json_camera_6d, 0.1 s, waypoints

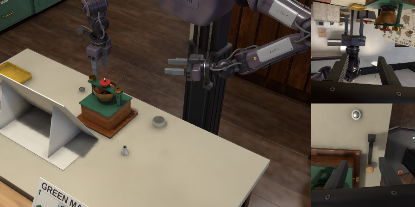R -224 -142 1837, -5 77 63, 44 -55 71, 56. L 52 -139 1706, -97 -6 22, -21 61 -76, 53. Base. Camera 1200, 3 -77 -63
{"right": {"position": [-0.224, -0.142, 1.837], "rotation": [-0.896, -0.313, 0.316, 0.443, -0.552, 0.707], "gripper": 0.056}, "left": {"position": [0.052, -0.139, 1.706], "rotation": [0.089, 0.788, 0.610, -0.210, 0.613, -0.762], "gripper": 0.053}, "base": [0.000, 0.000, 0.000]}

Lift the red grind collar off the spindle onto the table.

{"right": {"position": [-0.202, -0.150, 1.728], "rotation": [-0.995, -0.092, 0.049, 0.096, -0.628, 0.772], "gripper": 0.056}, "left": {"position": [0.052, -0.139, 1.705], "rotation": [0.086, 0.790, 0.608, -0.209, 0.610, -0.764], "gripper": 0.053}, "base": [0.000, 0.000, 0.000]}
